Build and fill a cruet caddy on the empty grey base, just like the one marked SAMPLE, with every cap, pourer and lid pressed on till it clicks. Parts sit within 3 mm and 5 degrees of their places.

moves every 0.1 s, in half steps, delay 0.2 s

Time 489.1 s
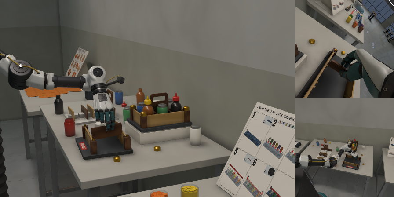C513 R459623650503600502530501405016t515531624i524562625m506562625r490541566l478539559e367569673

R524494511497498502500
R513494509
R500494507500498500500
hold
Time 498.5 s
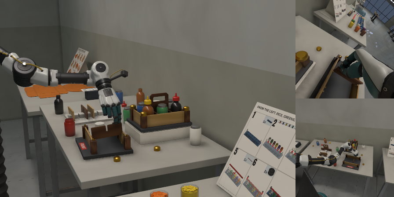C513 R464618651511599504532500405000t515542624i524549625m506550625r490541562l481536559e368568672

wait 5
R495504503
R496508505
R497514502
R498516497
R500518493
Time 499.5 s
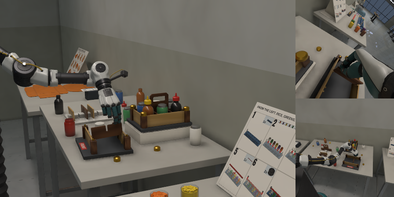C513 R464618651512599503532499405000t515542624i524549625m506550625r490541562l481534560e368568672

R499518491
R498518497
hold
R494518509
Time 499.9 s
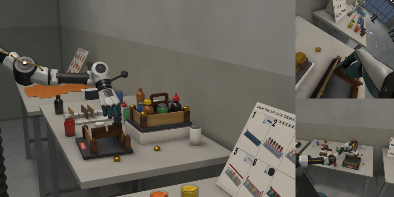C513 R465619649512599504532500405000t515543623i524550625m506550625r490541562l481534560e369567673

R491518520
R490518525
R488518529
R488520529
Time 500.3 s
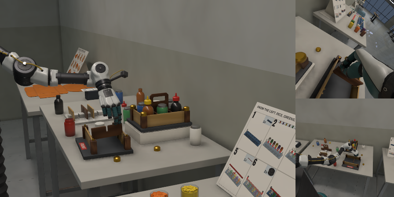C513 R464618651512599503532499405000t515543623i524550625m506551625r490541562l481534560e368568673

R488520526
R490518518
hold
R497514499
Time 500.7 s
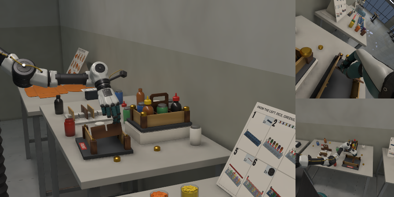C513 R463619655512599503532499405000t515542624i524549625m506550625r490541562l481534560e367570672

R499514491
R500514488
R500514488l500500501
R499514491
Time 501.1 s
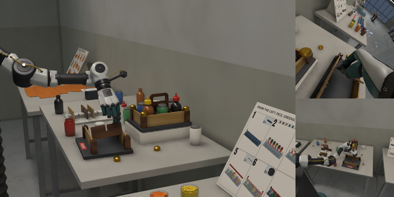C513 R463619654512599504533500405000t515541624i523549625m506549624r490541562l481534560e367569673

hold
hold
hold
R498518494
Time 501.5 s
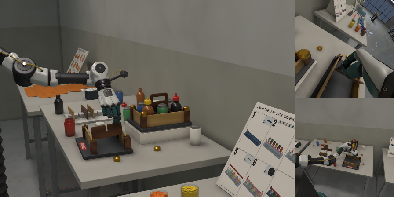C513 R464619653512599504533500405000t515541624i523549625m506549624r490541562l481534561e368568673

R500520488
R500522486
R500522486t501508497
R499522487
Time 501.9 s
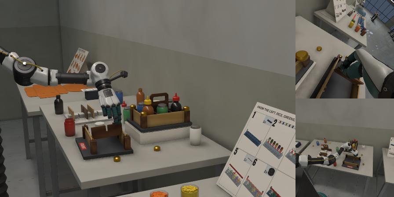C513 R464619650512599504532500405000t515541624i523549625m506549625r490541562l481534561e369568673

R500522488
hold
hold
R494522506
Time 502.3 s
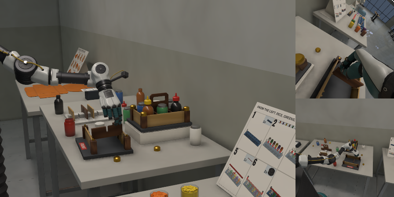C513 R465619649512599504532500405000t515540624i523548625m506548624r490541562l481534561e370567674

R491522515t501506499
R488522522t501506499
R487522527
R486524530
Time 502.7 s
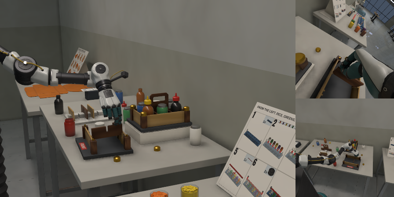C513 R465619650512599503532499405000t515542624i523549625m506550624r490541562l481534561e369568673

R486524530
R487524525
R491524513
R496524498
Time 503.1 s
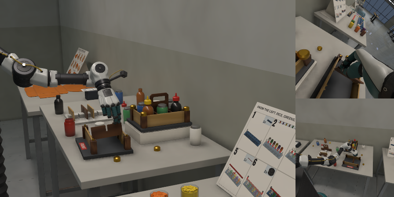C513 R463619654513599503532499405000t515541624i523549625m506550624r490541562l481534561e367569673

R500524488
R501524483
R502526480
R502526480
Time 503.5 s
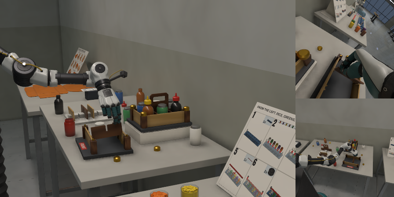C513 R464619652513599504533499405000t515541624i523548625m506549624r490541562l481534561e368568673

R500526486t501504499
R498526489
hold
R495526503
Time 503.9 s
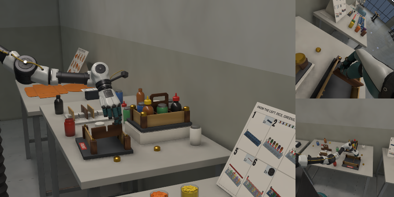C513 R465619649512599505533500405000t515538625i523547625m506547624r490541562l481534561e370567674

R493526511
R491526515t500503499
R491526515
hold
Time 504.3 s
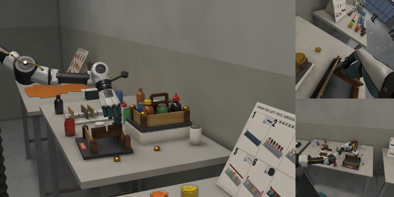C513 R465619650512599504532500405000t515540624i523548625m506548624r490541562l481534561e369567674

hold
hold
R492516510
R492506510
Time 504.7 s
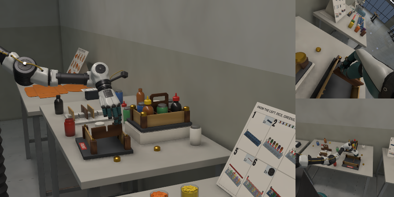C513 R464619650512599503532499405000t515541624i523548625m506549624r490541562l481534561e369568673

R494498509
R494490509
R494486509
R494486506
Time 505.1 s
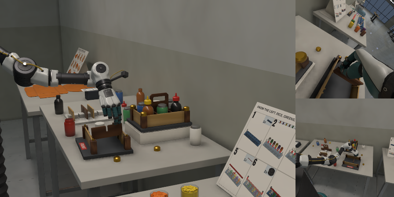C513 R464618651511599504532500405000t515540624i523548625m506550625r490541562l481534561e368568672

hold
hold
hold
hold
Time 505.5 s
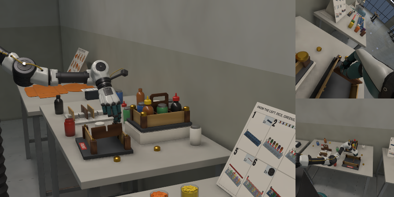C513 R464617652511599504532500405000t514539624i523547625m506548624r490541562l481534561e368568671

hold
R496494500
R494494499
hold
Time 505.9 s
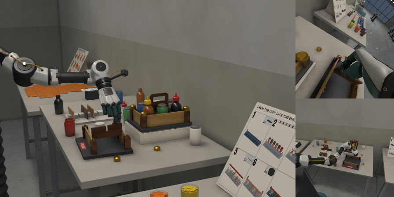C513 R464617651511599504532500405000t514539624i523547625m506548624r490541562l481534561e368568671

hold
hold
R475498494500502500500t501492500i502513501m501515501r500500502l499503499
R452498488499504503500i501515501
R440500484m500513501l499503500
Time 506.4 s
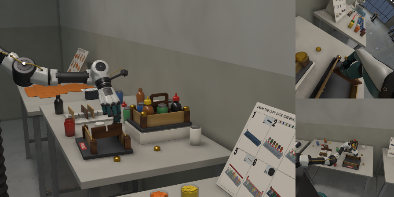C513 R464617651511599504532500405000t514539624i523548625m506548624r490541562l480534561e366568668

R440498484499504503500t500497500r500500502
R441498485500504504500r500499501l500501500
R446498487499502506500r500499501l500501500
R454502491499502506500
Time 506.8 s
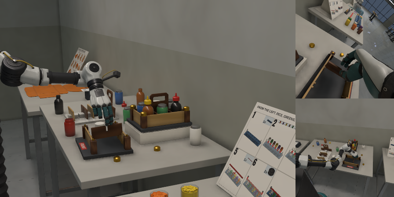C513 R452618647510599502529499404016t515531624i524562626m506563625r490541565l479538560e359559649

R462510493l500501499
R473514496
R485518498501502502500
R494522502
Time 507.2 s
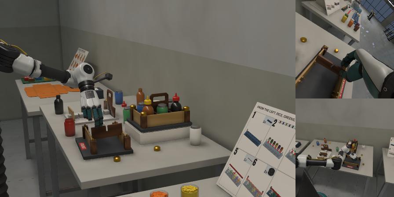C513 R444620645508600502528499404017t515531624i524562626m506563625r490540566l479539560e359546642

R497524502
R497516502
hold
hold
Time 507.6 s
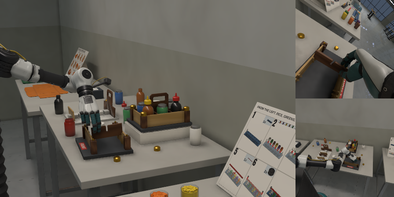C513 R443626645507600502527500404017t515531624i524562626m506563625r490540566l479539559e356556644

hold
Rt500505500i500494500m500496500
hold
Ri500494499m500496500
Rt500504500i500494499m500496500
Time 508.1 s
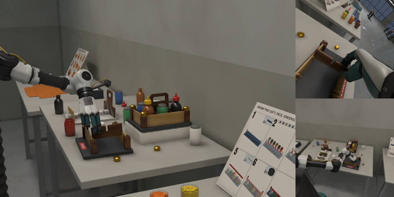C513 R443626645507600502528500404012t515533624i524560626m506561625r490540566l479539559e356557644

Rt500499500i500495500m500496500
Rm500496500
Ri499501500m500496500
Rm500496501
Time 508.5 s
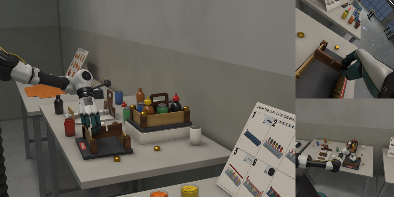C513 R443626645507600502528500404005t515535625i525554626m506556625r490540566l479539559e356557644

Rt500508498i499495499m500498499
Rt502522492i497487496m499492495r500500498l500500498
R497496502t504534484i496481492m498486490r500500497l501500497
Rt505536481i495480490m498484490
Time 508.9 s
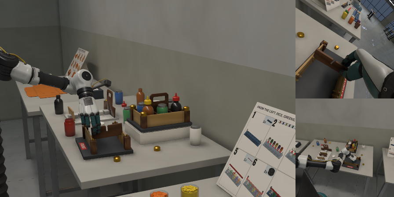C513 R443626645507600502528500404003t515535624i524553626m506553625r490540566l479539559e356557644

Rt505536481i496479490m497484490r500500497l501501497
Rm496484490l502497502
Rl502497502
hold
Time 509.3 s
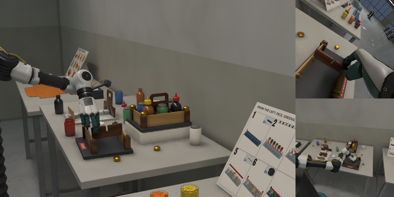C513 R443626645507600502527500404000t516537624i523552626m508552624r490540562l479539556e356557644

Rl502498503
hold
hold
hold
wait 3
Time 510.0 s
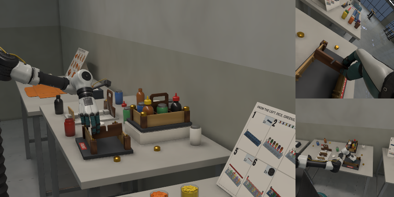C513 R443626645507600502527500404000t516537624i523552626m506552624r491540561l481535560e356557645

hold
hold
R499494503
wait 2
R498490504
R498486504
R498482504
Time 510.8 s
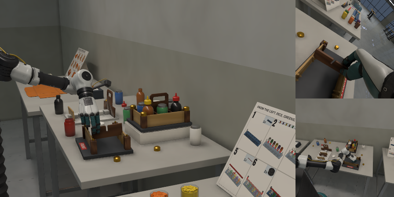C513 R443626645507600502527500404000t515537624i523552626m506552624r491540561l481535560e356557645

R497478507
R497476507
R495474508
R496476509
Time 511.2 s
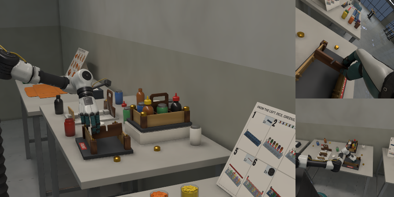C513 R443626646507600502527500404000t516537624i524552626m506552624r491540561l481535560e356554643

R495484510
R494498506
R496502505
hold
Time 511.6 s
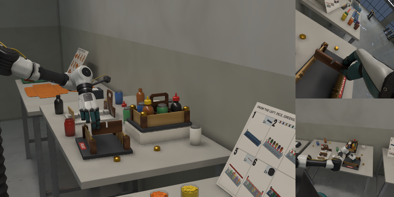C513 R442622647507600502528500404000t515537624i524552626m505552624r491540561l481535560e357552643

hold
R497494499
R500494496
R499496491
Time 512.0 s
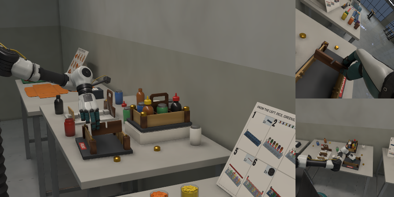C513 R442623647507600502528500404000t515537624i524552626m505552624r491540561l481535560e357552643

R501496490
R501496490
R498496494
hold
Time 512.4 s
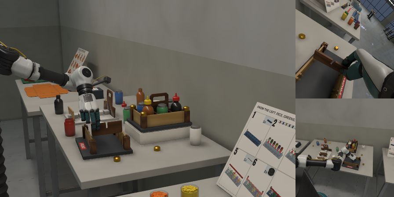C513 R443623646507600502528500404000t515537624i524551626m505552624r491540561l481535560e357551643

hold
R496494505
R495494508
hold
